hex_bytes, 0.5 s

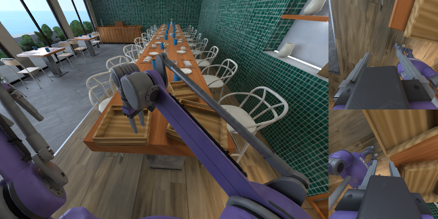R -112 388 309, 0 100 0, 53 0 85, 36. L -507 296 266, 0 100 0, 96 0 29, 80. Camera 566, 0 67 74, 100 0 0

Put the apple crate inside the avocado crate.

B4165CA027FC7F33828DD7FC7ED7F4800800800000
